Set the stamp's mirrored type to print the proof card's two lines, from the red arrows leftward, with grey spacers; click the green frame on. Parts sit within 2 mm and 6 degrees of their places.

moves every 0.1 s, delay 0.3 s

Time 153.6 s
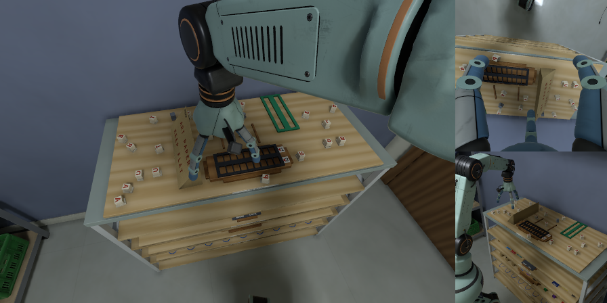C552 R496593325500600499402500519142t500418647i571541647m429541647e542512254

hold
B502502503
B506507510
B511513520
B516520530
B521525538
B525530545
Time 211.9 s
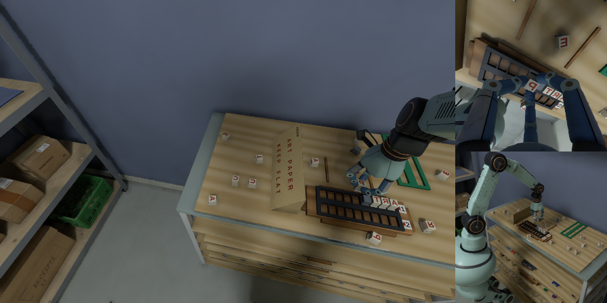C552 R597634326499600501598501480019t500485645i517508646m484507646e567517265

hold
hold
R500500500t500504498m513496494
hold
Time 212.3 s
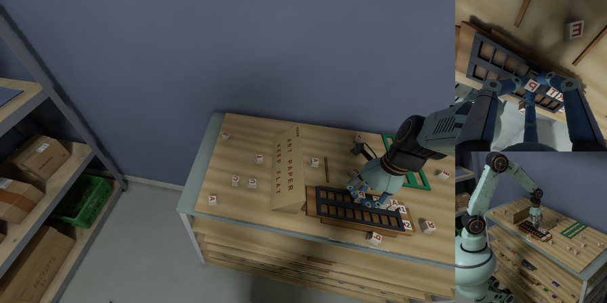C552 R597640323499600500598501481019t500485645i517509646m484507646e569518265

R501501500500498500500
R502502499500497500500
R502503499
R501505500
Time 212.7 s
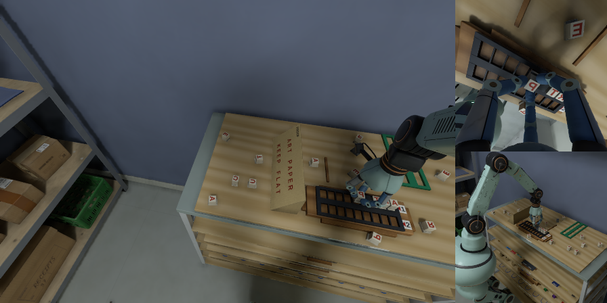C552 R597640323499600500598501482019t500485645i517509646m484507646e569518265

R500506500
R500505500
R500504500
R500503500
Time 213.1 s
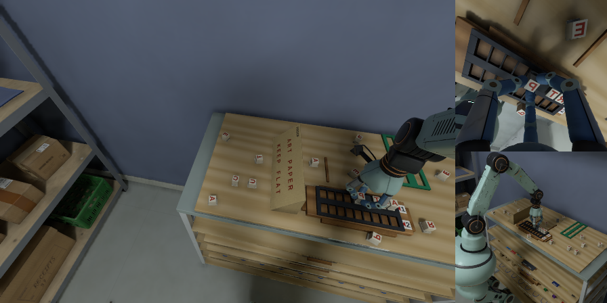C552 R598642322499600500599501484019t500485645i517509646m484507646e569519266

hold
hold
Rt500503499i490497496m511497495
Rt500501499i496499498m505499498
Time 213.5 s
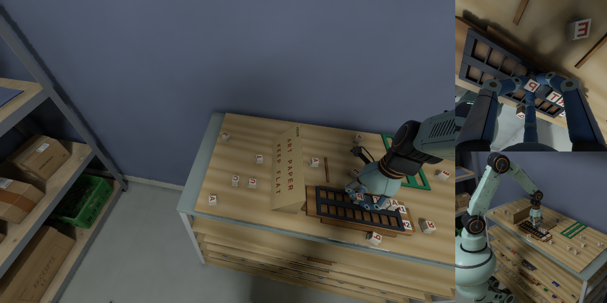C552 R598644322499600500599501484019t500485645i517509646m484507646e570519267

Rt500499500i501500500m499500500
Rt500497500i502501500m498501500
Rt500497500i503502500m497502500
Rt500497500
hold
Rt500497501i500501500m498502500
R500499500t500497501m499502500
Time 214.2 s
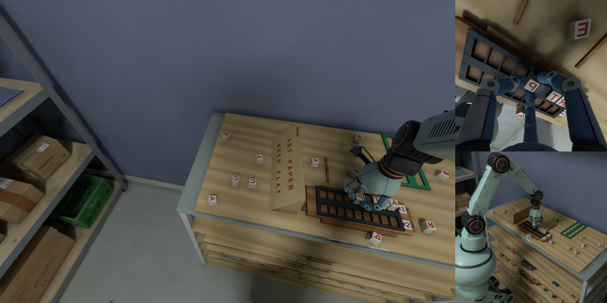C552 R598644322499600500599501484025t500482645i520510646m482509646e570519267

R499487500t500497501
R497472500
R483462500500498500500
R465460500500495500500
R448469500500492500500
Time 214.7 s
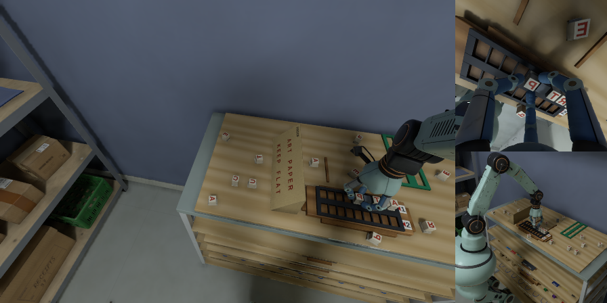C552 R598642322499600500599501484029t500478646i521511646m480511646e569519266

R438482501499489500500t500499500m500501500
R434492501499487500500
R433498501500486501500
R432500500500486501500
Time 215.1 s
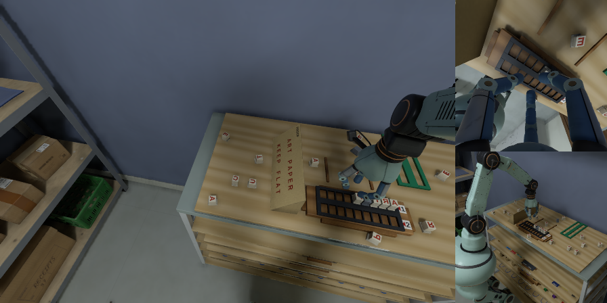C552 R584626323500600501600500491030t500477646i521511646m480511646e561512255

R432501500500487501500
R431501501500486501500
R432501501499486501500
R431501501499486501500
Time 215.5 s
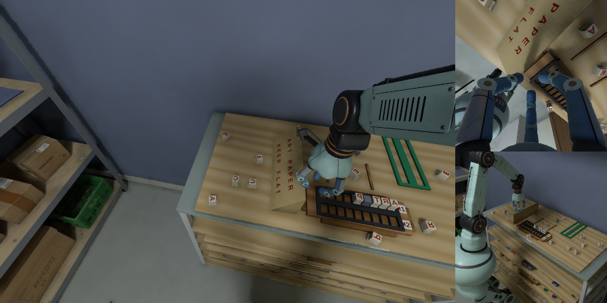C552 R555624323501600500599499511031t500477646i521511646m480512646e555510251

R432502501500486502500
R432505501500487502500
R434508501500488501500
R442514501500490501500
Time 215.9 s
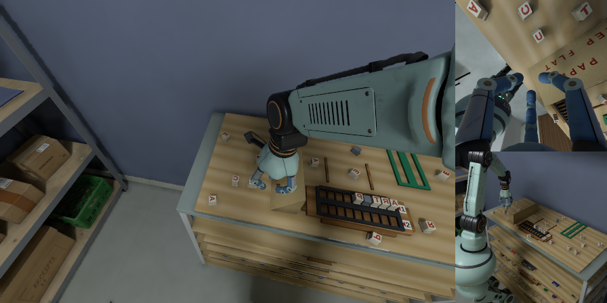C552 R526624323501600500595499531031t500477646i521511646m480512646e549512255

R453520501500494501500
R469523501500497501500
R484522500
R494515500
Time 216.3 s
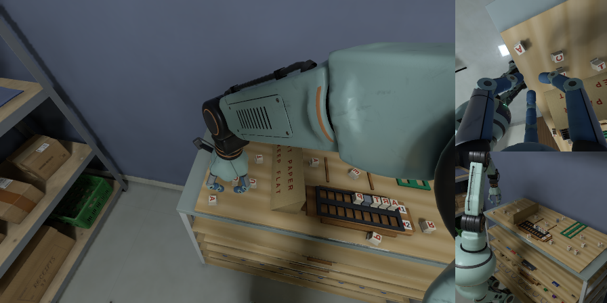C552 R499627323501600500588499547031t500477646i521511646m480512646e539516262

hold
R500501500
hold
R500501500
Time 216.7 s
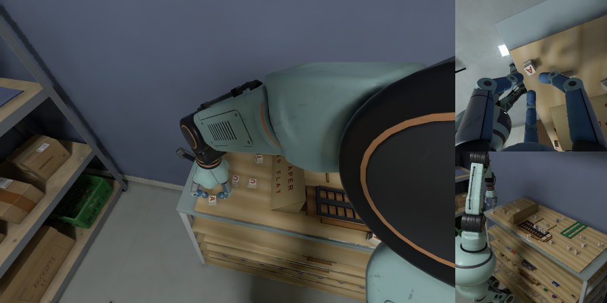C552 R490635323501600500587500549031t500477646i521511646m480512646e532520268

R499512501500499500500
R498526502500498500500
R498530502500498500500
R499525501t500502500i498499500m502498500
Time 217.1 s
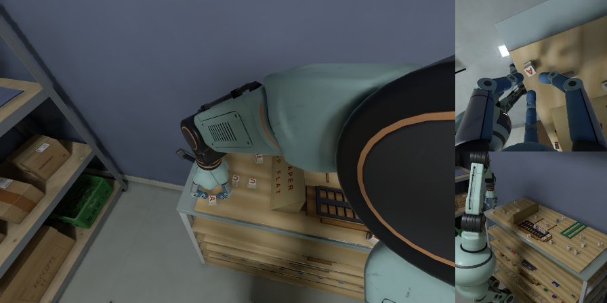C552 R489636323500600500587500550031t500477646i521511646m480512646e532520268

R500515500t500509500i492496500m504498500
Rt500504500i495498500
Rm504498500
R500500500t500501500m501499500
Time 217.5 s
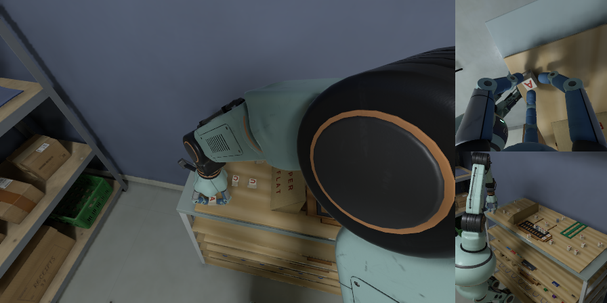C552 R489648323500600500586500551029t500477646i520511646m481511646e529525273

Rt500505498i496498498m504496497
Rt500508497i493496497m507495496
Rt500505498i496498498m504496497
Ri498499499m504496498
